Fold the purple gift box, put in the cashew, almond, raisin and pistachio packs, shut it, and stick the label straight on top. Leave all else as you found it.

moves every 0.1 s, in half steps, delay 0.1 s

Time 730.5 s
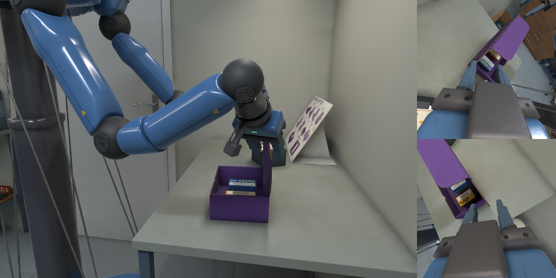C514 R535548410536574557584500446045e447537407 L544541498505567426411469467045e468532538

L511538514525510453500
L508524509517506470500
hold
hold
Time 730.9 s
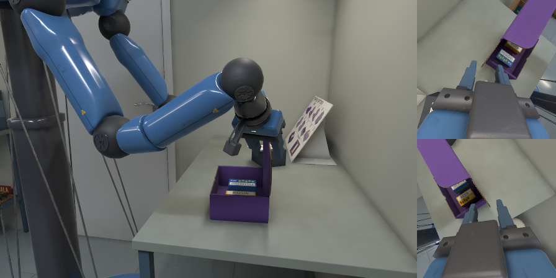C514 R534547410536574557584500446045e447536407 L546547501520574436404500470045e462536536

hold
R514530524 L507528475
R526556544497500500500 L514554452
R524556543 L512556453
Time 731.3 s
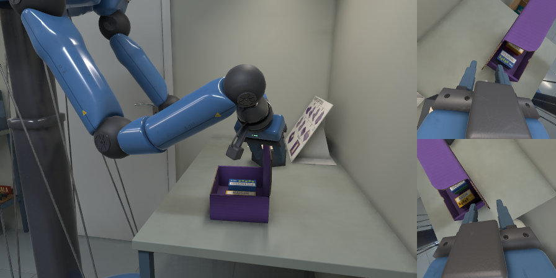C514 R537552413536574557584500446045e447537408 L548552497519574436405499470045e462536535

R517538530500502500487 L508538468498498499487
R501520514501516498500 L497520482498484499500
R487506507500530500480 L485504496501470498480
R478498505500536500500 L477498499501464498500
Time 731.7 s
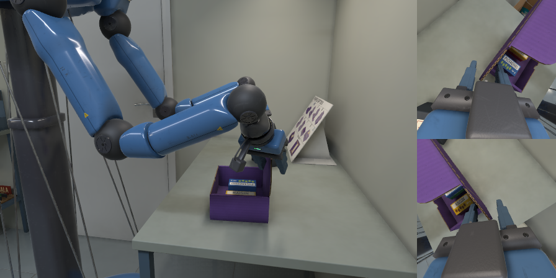C514 R539560419540575553580500439041e444539412 L549559491525574438407499463044e459538532

R478496508498536499484 L476496498500464500480
R481496510498536499500 L480498496499464502500
R486498511500536500491 L484500495500464500491
R489502514501536498491 L485502490500464500491
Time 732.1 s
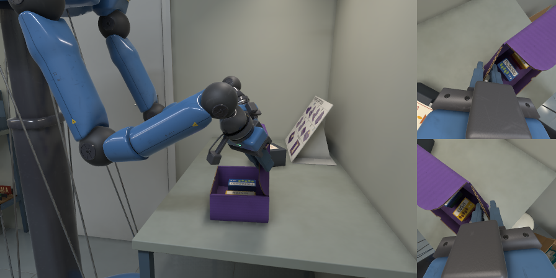C514 R535559421553575540560500420013e434544418 L544559490540574447421499439013e448544531

R488500511501538498497 L486500491500462500497
R487500513500538500500 L485500490500462500500
R490500512500538500497 L488500490500462500497
R493500512500538500500 L489500488500462500500
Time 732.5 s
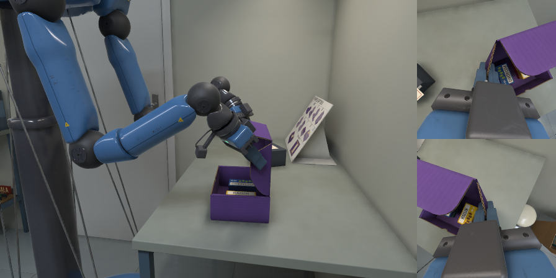C514 R532559424563574523536499407007e425548423 L541559488554574460441500420007e439547529

R496500512502538501500 L492500491499462502500
R497500513502536501500 L493500489499462502500
R499500514501536498500 L494500488499462502500
R499500514501536498500 L496500486498466499500
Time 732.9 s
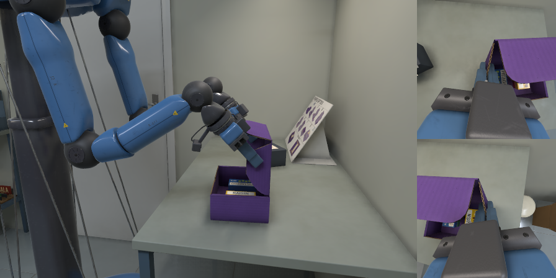C514 R531559427567574505509499400007e420549426 L539559485563575477466500406007e435548526

R500498513500532500500 L497498487498468499500
R501498511500530500500 L499498489499470502500
R500502510501526498500 L498500490498474499500
R485508509500514484500 L483508496496484486500
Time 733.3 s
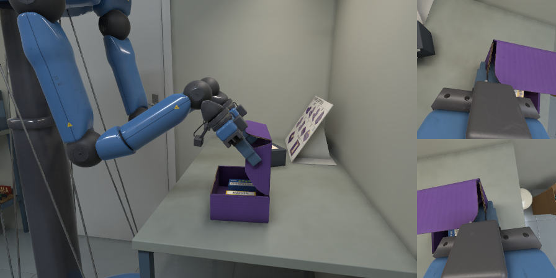C514 R531559429566574489484499401007e420549429 L539559483567574493490500401007e435547523

R469514506497504472500 L469514500496496473500
R459522506497500466500 L459520506497500466500
R459526506496498463500 L461524504495502462500
R465530505496498463500 L465530505495502462500
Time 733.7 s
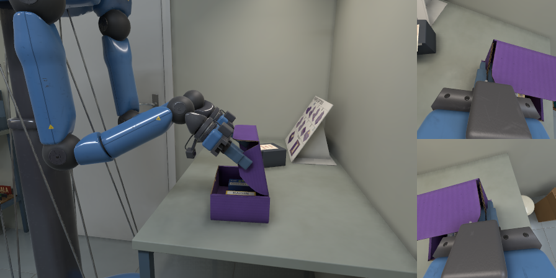C514 R525562430580558484480502402007e405551428 L532562483581558494494498400007e423550528

R469534503495500465500 L469532503495500465500
R475534503495500468500 L473534504495500468500
R477534502497500472500 L477534502496502471500
R482532503499498476500 L483530502496502476500
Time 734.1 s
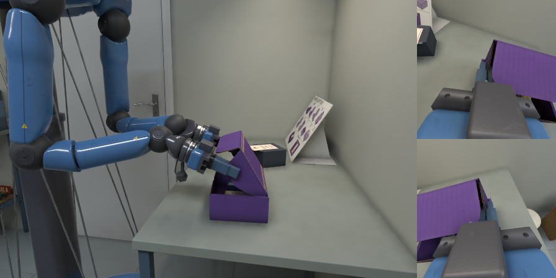C514 R519568431593533483480503402007e388549424 L526568484594533492493496400007e409550538

R487526503498498483500 L489526501497500482500
R493518502499500492500 L493516499
L498508499500500500500
hold
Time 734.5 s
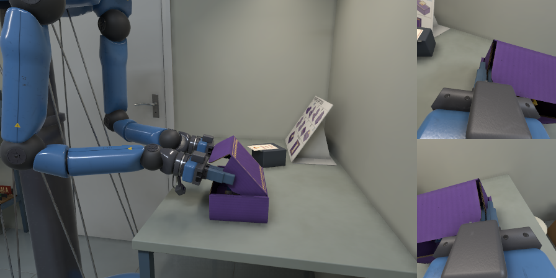C514 R517572432596521483482505402007e383548423 L523572484597522491492495400007e406550541

hold
R500504500500500503517
hold
hold
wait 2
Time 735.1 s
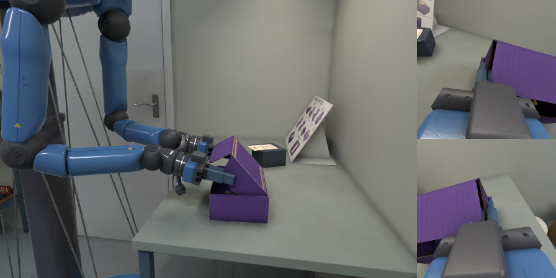C514 R516572432596522483482505402016e383548423 L523572484597522491492495400007e405550541

hold
hold
hold
R498500499
R494500501
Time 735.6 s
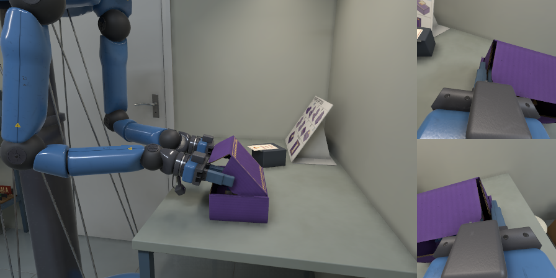C514 R516572432596522483482505402023e383548423 L523572484597522491492495400007e405550541

R473494504
R440486510
R434486498499498504506
R459498472499496514500
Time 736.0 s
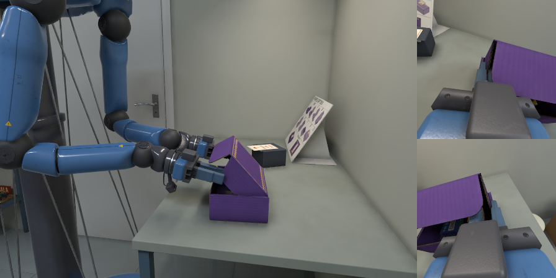C514 R508571433596523483482504402023e378547420 L523572484597522491492495400007e405550541

R481506454499494520500
R486506450499494520500
R495504455501496521540
R512502466508494525540
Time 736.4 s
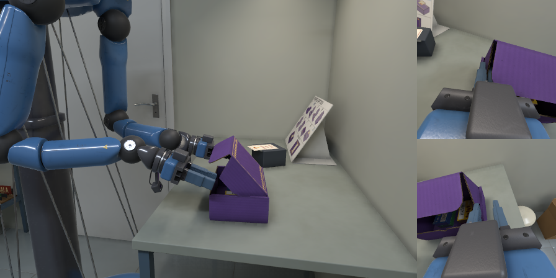C514 R503571423592537486485502401036e369544423 L523572484597522491492495400007e406550541

R527498476515492525531
R534496481518492525500
R542494480524492530500
R559492478532492539500
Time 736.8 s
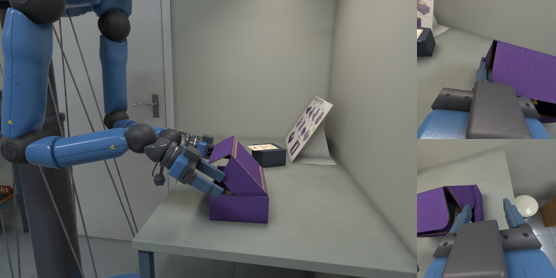C514 R508571418584555497489511401075e378547430 L523572484597522491492495400007e406550541

R572490481539490547500
R575488484541488551500
R566488505538488549500
R553498549533492542500
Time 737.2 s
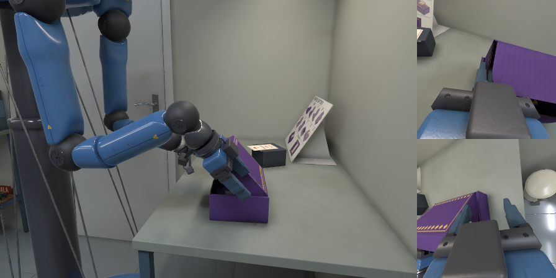C514 R524568414560577522489535407075e412550425 L523572484597522491492495400007e405550541

R542506588528494536500
R533510605523494529500
R523510586518496520500
R510506544510498510500
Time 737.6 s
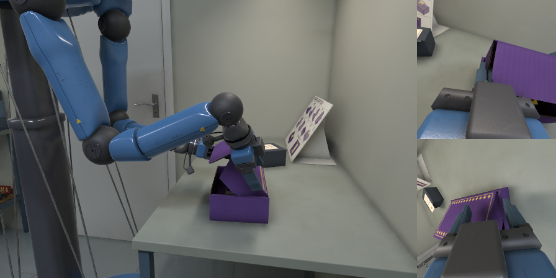C514 R533570432538583541483550415075e434545421 L523572484597522491492495400007e406550541

hold
hold
hold
hold
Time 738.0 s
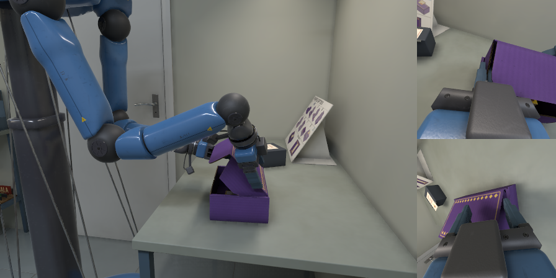C514 R534570435536583543481551416075e437544422 L523572484597522491492495400007e406550541

hold
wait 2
R497514500500498500500
R496526499
R497532497
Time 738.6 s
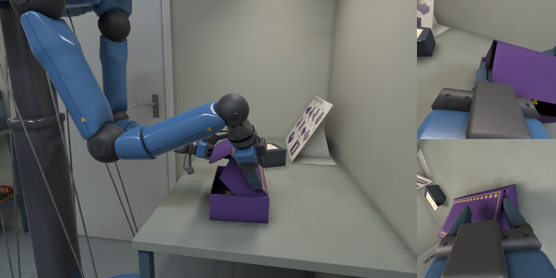C514 R533571435536583543482551416075e436544422 L523572484597522491492495400007e406550541

R500528497 L500500500500500500517
R500518500
R499516502
hold
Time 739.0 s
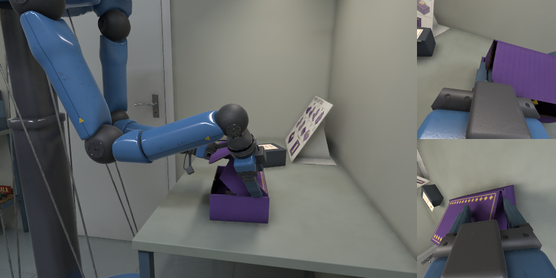C514 R533576435536582544482552416075e435544422 L523572484597522491492495400007e406550541

hold
L497500500499500502500
L487498500
L452488505
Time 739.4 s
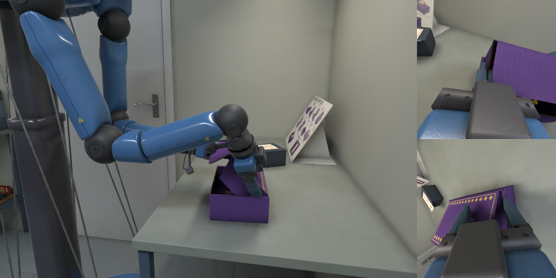C514 R533576435536583543482552416074e435544422 L523572484597523491492495400009e405550541

R499514502497498500500 L418482505502502501483
R499518504485498503500 L410496496503514505500
R499522507471498507500 L416514486507526511500
R499524507467498509500 L422522475509534515500
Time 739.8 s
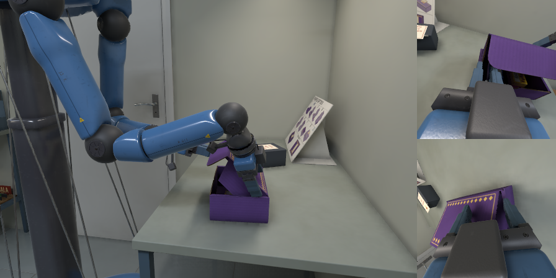C514 R533577435535586537482545413074e435544423 L506570484595526485485497401012e398548551

R498522506471498507500 L428520465509536518500
R497518503483498505500 L451510442512536520500
L475502420512538523500
L489496409511538524500
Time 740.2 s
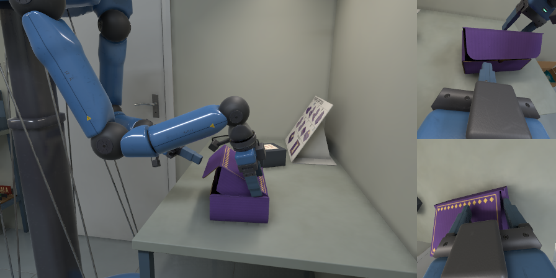C514 R533579436532592522481529406075e437544426 L493574475584540464460501408000e393545559

L493494414511534522500
L495496447507522513500
L500498482
L501500498
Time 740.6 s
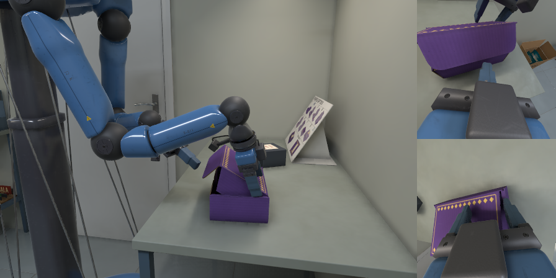C514 R533579436532592523481530406075e437544426 L491573460569553451443500418000e400548551

hold
hold
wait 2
L503502500
hold
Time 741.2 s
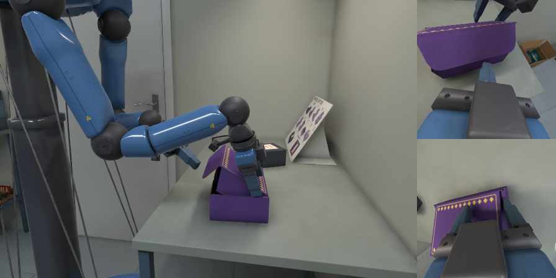C514 R533579436532592522481529406075e437544426 L491573461569553451443500418000e400548551

hold
hold
L527502496
L550506492500498500500
L558512493
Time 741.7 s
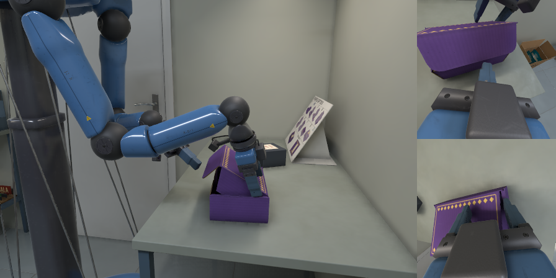C514 R533579436532592522481529406075e437544426 L493573460569553451442500418000e400549549

L551516495
L542510496
R497514500 L531502497
R497516500493498502500 L517504498
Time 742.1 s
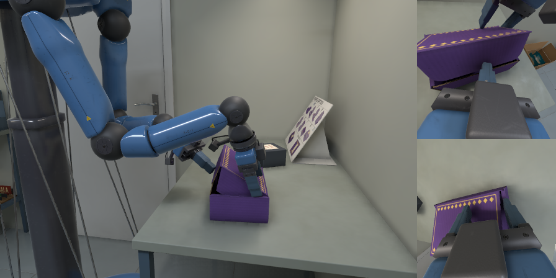C514 R533579436532592523481530406075e437544426 L504576459570553452443500418000e405550542

R497518503489498504500 L503510500
R497520503488498506500 L497510500
R496520502486496504500 L497508500
R496520502486496504500 L494508501
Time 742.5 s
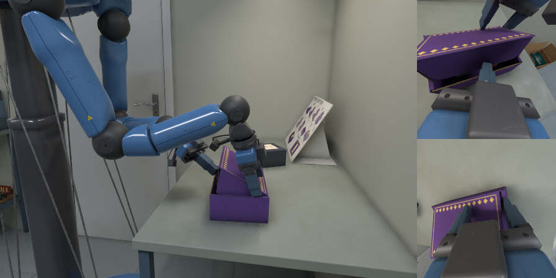C514 R534579436531593518480525405075e438543427 L505577459570553452443500418000e406550541

R495520503488498506500 L494510501
R496520502488498506500 L494510501
R496520502486498504500 L492508501
R497522503483498505500 L485502503
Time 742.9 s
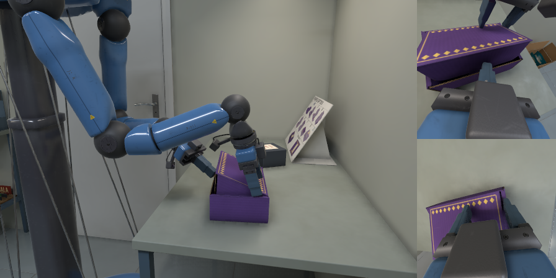C514 R534580437530595511481518403075e439543428 L503579459570553452443500418000e405550542

R499522502483500505500 L476492504
R499520502485500506500 L466484503
R499520502486500504500 L463480504
R499518502486500504500 L477486502
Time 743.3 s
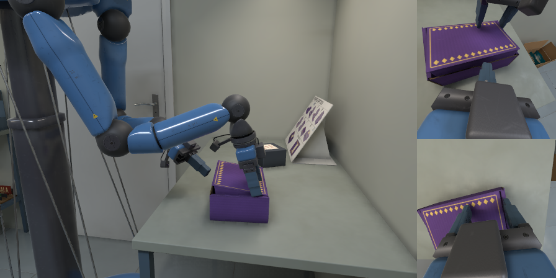C514 R533581437527596502481507402074e440542430 L498578460570553452443500418000e402549546

R499518502489502504500
R500518503492502504500
hold
hold
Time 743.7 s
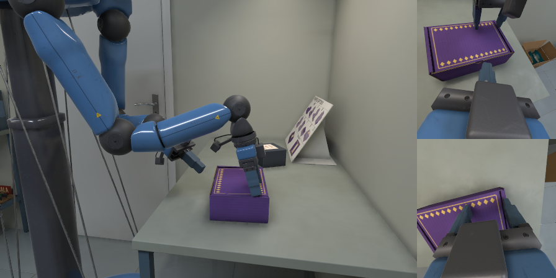C514 R533582437526596493481498402074e441542432 L495576460570553452443500418000e401549548

R497490495499500502476
R493462489
R494440488
R492440488
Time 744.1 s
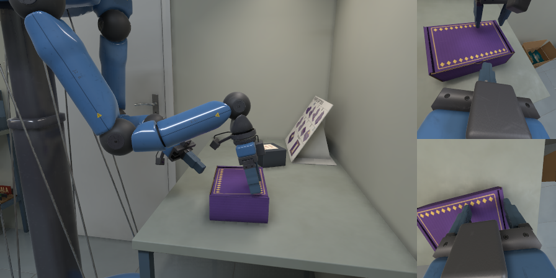C514 R533578436525597493481498402075e441542432 L495576460570553452443500418000e401549548

R494462492 L497498500
hold
hold
hold
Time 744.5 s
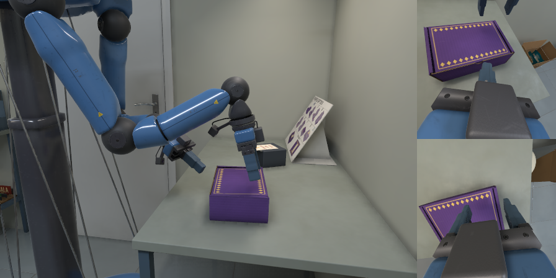C514 R531570434525597493481498402069e442541431 L495576460570553452443500418000e401549548

hold
hold
hold
L515496538482494506535
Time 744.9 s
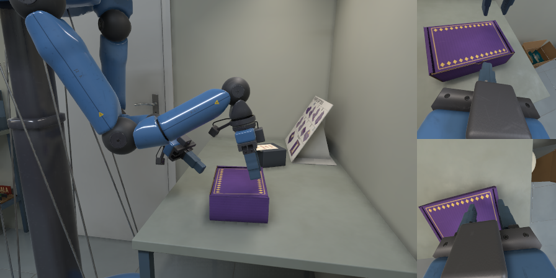C514 R532570434525597493481498402050e442541431 L495576460570553452443500418000e401549548

L535490577463488511500
L542486591456486513500
L540486587457484511500
L539486586460484511500
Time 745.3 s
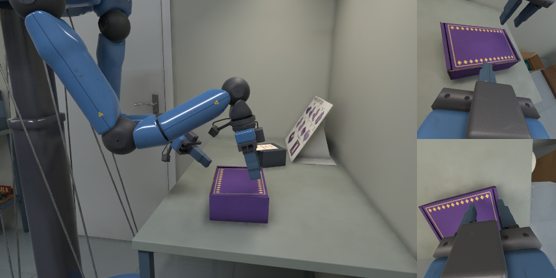C514 R532570434525597493481498402050e442541431 L501574473570547446450478416000e392547548

L540486587459486513500
L543486589457486511500
L545484591456484510500
L544484592454484512500
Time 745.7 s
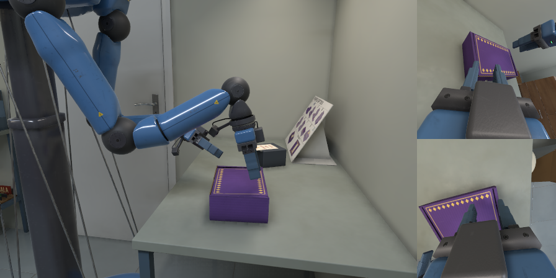C514 R532570434525597493481498402050e442541431 L510571493572535440462448423035e388547538

L544484595454484512500
L544484595456484513500
L544484595456484513500
L544486595456484513500
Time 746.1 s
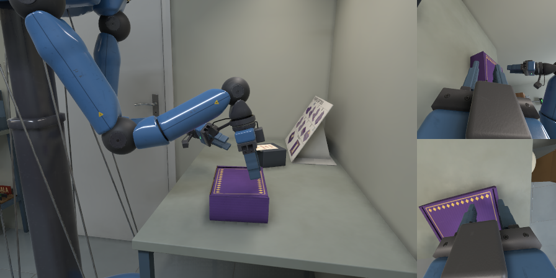C514 R532570434525597493481498402050e442541431 L519568513577521439476422443035e397549531

L544486595457484511500
L545486596457484511500
L545486596456486513500
L544486598456486513500
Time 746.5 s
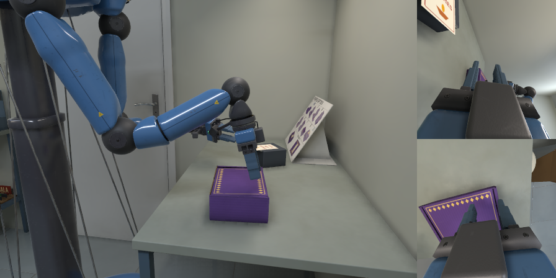C514 R532570434525597493481498402050e442541431 L529565534582509444490405470035e409551533

L543488597456484513500
L531492567470488509500
L513496526
L500498503
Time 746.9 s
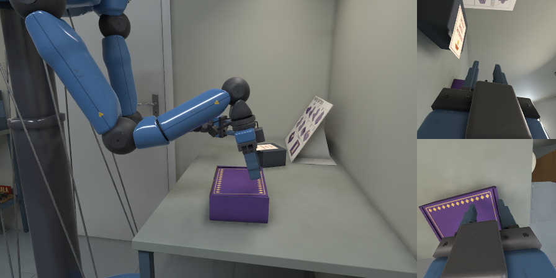C514 R532570434525597493481498402050e442541431 L538562554587500450500400500035e421550540

hold
hold
hold
hold
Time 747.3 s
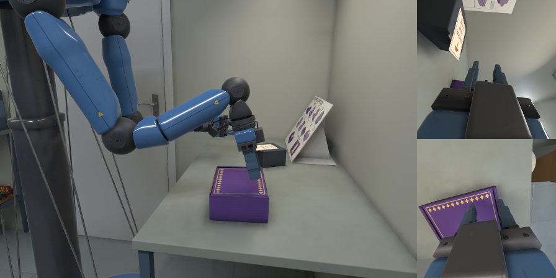C514 R532570434525597493481498402050e442541431 L538562554587500451500400500035e421550540

L498500499
hold
hold
hold
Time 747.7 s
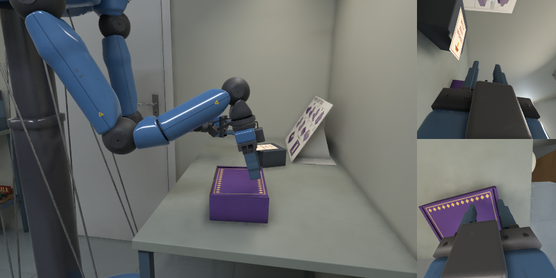C514 R532570434525597493481498402050e442541431 L538562554587500451500400500035e420550540

L499546502499502502500
L503590500499504502495
L520596491
L538580479500502500481
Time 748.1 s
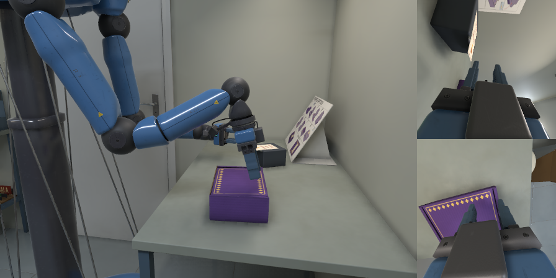C514 R532570434525597493481498402050e442541431 L539574554586500450500400500035e423550541

L541548474
L535516479500500500475
L520500488
R498498499 L508498494
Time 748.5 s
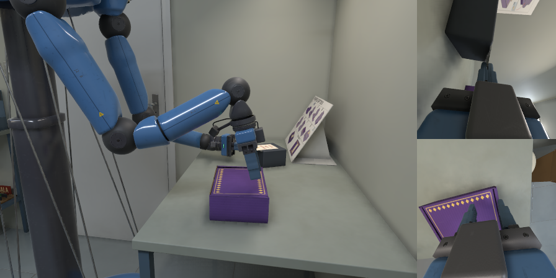C514 R532570434525597493481498402050e442541431 L546583549586499449500400501000e433548545

hold
hold
hold
hold
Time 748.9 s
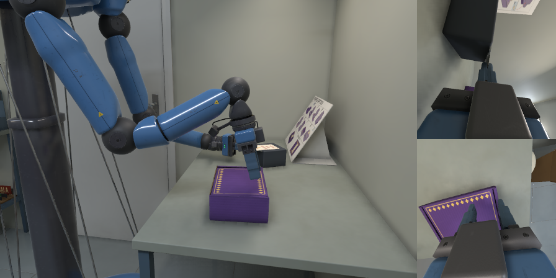C514 R532570434525597493481498402050e442541431 L547583548586500449500400501000e433548545

hold
hold
hold
L500490500497500510500
